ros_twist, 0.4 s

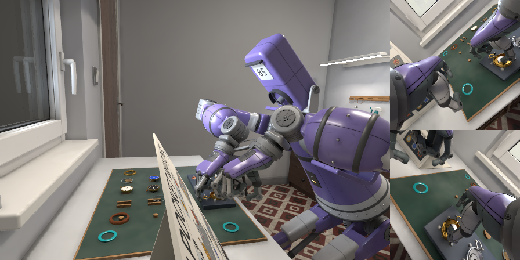R 485 104 813, 0 0 -100, 91 40 0, 40, tips 15 9 115, 15 84 117, 6 44 74, -10 40 66. L 461 238 861, 0 0 -100, -98 17 0, 28, tips 16 -17 107, 16 -77 107, 7 -43 74, -10 -40 66. Base. Camera 675 716 1114, -21 -96 -15, -98 21 3

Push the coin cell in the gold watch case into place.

right_twist: {linear: {x: 0.000, y: 0.000, z: 0.000}, angular: {x: 0.00, y: 0.00, z: 0.00}}
right_gripper: {position: 0.040}
right_thumb: {thumb_x: 0.000, thumb_y: 0.002, thumb_z: -0.001}
right_index: {index_x: 0.000, index_y: 0.000, index_z: 0.000}
right_middle: {middle_x: 0.000, middle_y: 0.000, middle_z: 0.000}
right_ring: {ring_x: 0.000, ring_y: 0.000, ring_z: 0.000}
left_twist: {linear: {x: 0.000, y: 0.000, z: 0.000}, angular: {x: 0.00, y: 0.00, z: 0.00}}
left_gripper: {position: 0.028}
left_thumb: {thumb_x: 0.002, thumb_y: -0.001, thumb_z: -0.001}
left_index: {index_x: 0.000, index_y: 0.000, index_z: 0.000}
left_middle: {middle_x: 0.000, middle_y: 0.000, middle_z: 0.000}
left_ring: {ring_x: 0.000, ring_y: 0.000, ring_z: 0.000}
cmd_vel: {linear: {x: 0.000, y: 0.000}, angular: {z: 0.000}}
